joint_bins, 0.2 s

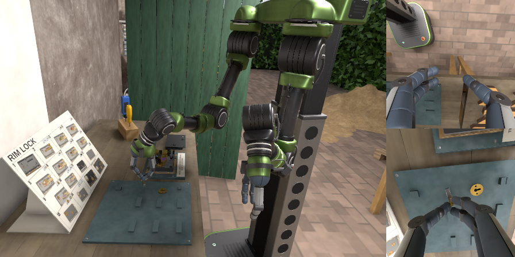R joints -38 27 80 -31 -80 -131, 580 100 75, 0 0 -100, -97 23 0, 0, tips 0 -7 145, 12 9 147, -12 5 145. L joints 38 -1 140 -23 -103 -156, 325 467 182, 0 -1 -100, 27 96 -1, 45, tips 0 32 145, 12 -31 146, -12 -30 147. Torso joints 669. Base. Camera 639 960 616, -25 -89 -37, -97 25 6

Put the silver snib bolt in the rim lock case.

130 120 146 128 119 123 0 128 128 128 128 128 128 128 128 128 128 128 128 128 128 128 91 128 128 128 128 128 128 128 128 128 128 128 128 128
